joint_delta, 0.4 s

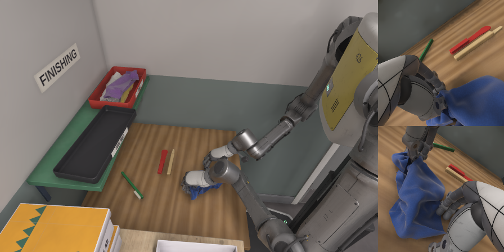R joints 2 17 -59 93 -19 -51 58, 423 -23 21, -1 8 -100, 97 25 1, 52, tips 13 17 134, 25 84 135, 7 84 135, -11 85 131. L joints 8 25 -59 93 -21 -60 84, 495 122 43, 8 -7 -99, -99 -16 -6, 0, tips 19 -50 131, 24 -64 136, 6 -61 135, -12 -58 131. Torso joints 938. Base. Camera 363 647 885, 22 -71 -66, -94 -33 4

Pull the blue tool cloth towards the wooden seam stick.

R502499495487489508511498t500502500i500499500m500498500r500497500 L500500500501501499499500t501483492i498517493m500507497r500500500 T499 B500500500
